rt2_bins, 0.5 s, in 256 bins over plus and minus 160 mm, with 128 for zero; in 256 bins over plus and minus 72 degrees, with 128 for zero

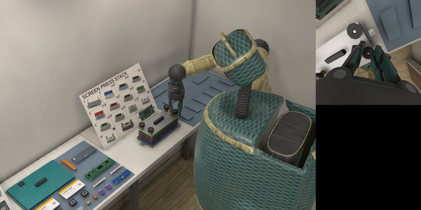R 493 -315 102, -1 0 -100, -81 -59 0, 28. Base. Camera -268 1083 1306, 43 -68 -59, -85 -53 1

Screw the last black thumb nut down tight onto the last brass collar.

0 128 128 128 128 127 86 158 128 128 128
